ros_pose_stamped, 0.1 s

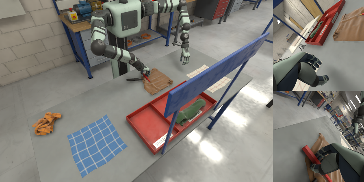R 363 -18 15, 0 0 -100, 2 100 0, 21, tips 12 23 105, 18 56 106, 3 57 105, -11 57 102. L 469 307 82, -2 -6 -100, -93 36 0, 36, tips 12 -15 104, 18 -64 105, 3 -63 106, -11 -64 102. Base. Camera 1082 -582 770, -58 39 -72, 57 82 -1
right_pose: {position: {x: 0.3625, y: -0.0178, z: 0.0153}, orientation: {x: -0.008, y: -1.000, z: 0.002, w: 0.001}}
right_gripper: {position: 0.0210}
right_thumb: {thumb_x: 0.0122, thumb_y: 0.0229, thumb_z: 0.1047}
right_index: {index_x: 0.0180, index_y: 0.0559, index_z: 0.1056}
right_middle: {middle_x: 0.0030, middle_y: 0.0571, middle_z: 0.1051}
right_ring: {ring_x: -0.0107, ring_y: 0.0565, ring_z: 0.1024}
left_pose: {position: {x: 0.4695, y: 0.3067, z: 0.0817}, orientation: {x: 0.566, y: -0.824, z: 0.021, w: 0.027}}
left_gripper: {position: 0.0357}
left_thumb: {thumb_x: 0.0123, thumb_y: -0.0152, thumb_z: 0.1041}
left_index: {index_x: 0.0178, index_y: -0.0636, index_z: 0.1051}
left_middle: {middle_x: 0.0033, middle_y: -0.0633, middle_z: 0.1056}
left_ring: {ring_x: -0.0107, ring_y: -0.0641, ring_z: 0.1022}
base: {forward: 0.0000, left: 0.0000, turn_left: 0.000}

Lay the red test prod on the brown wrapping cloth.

right_pose: {position: {x: 0.3627, y: -0.0178, z: 0.0153}, orientation: {x: -0.008, y: -1.000, z: 0.002, w: 0.001}}
right_gripper: {position: 0.0131}
right_thumb: {thumb_x: 0.0127, thumb_y: 0.0252, thumb_z: 0.1048}
right_index: {index_x: 0.0180, index_y: 0.0517, index_z: 0.1056}
right_middle: {middle_x: 0.0030, middle_y: 0.0521, middle_z: 0.1051}
right_ring: {ring_x: -0.0108, ring_y: 0.0505, ring_z: 0.1024}
left_pose: {position: {x: 0.4695, y: 0.3067, z: 0.0817}, orientation: {x: 0.565, y: -0.824, z: 0.021, w: 0.027}}
left_gripper: {position: 0.0353}
left_thumb: {thumb_x: 0.0125, thumb_y: -0.0156, thumb_z: 0.1040}
left_index: {index_x: 0.0179, index_y: -0.0637, index_z: 0.1051}
left_middle: {middle_x: 0.0034, middle_y: -0.0629, middle_z: 0.1049}
left_ring: {ring_x: -0.0107, ring_y: -0.0643, ring_z: 0.1022}
base: {forward: 0.0002, left: 0.0000, turn_left: 0.000}
